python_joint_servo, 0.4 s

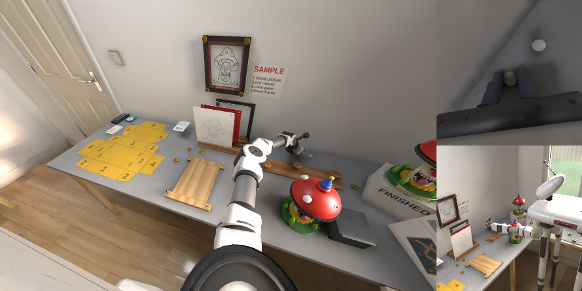R joints -10 83 108 43 67 30 22, 1014 -243 779, 50 -48 -72, -71 -71 -1, 27. Torso joints 621. Base. Head 18 43. Camera 249 26 1418, 70 23 -68, 31 -95 0
arm.servo_j([-0.166, 1.442, 1.885, 0.754, 1.165, 0.519, 0.384])
arm.gripper.move(0.027)
torso.move(0.621)
base.move(0.000, 0.000, 0.000)
head.move(0.313, 0.745)

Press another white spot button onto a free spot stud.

arm.servo_j([-0.179, 1.471, 1.875, 0.777, 1.156, 0.559, 0.387])
arm.gripper.move(0.000)
